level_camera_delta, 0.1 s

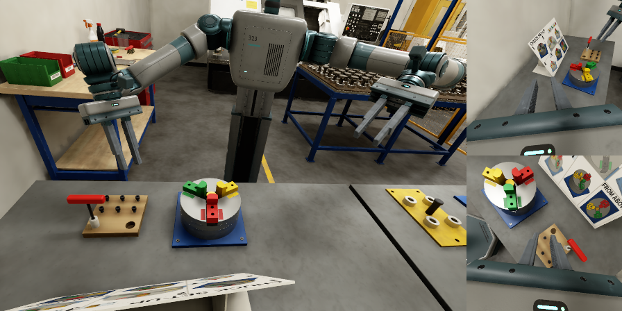R -232 380 483, 29 91 -28, -62 -5 -78, 28. L 342 215 457, -63 54 -56, -66 1 75, 32. Base. Camera 567, 7 56 83, 99 -12 0

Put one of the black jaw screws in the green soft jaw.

R497551492516495519500 L500500500 B500500500
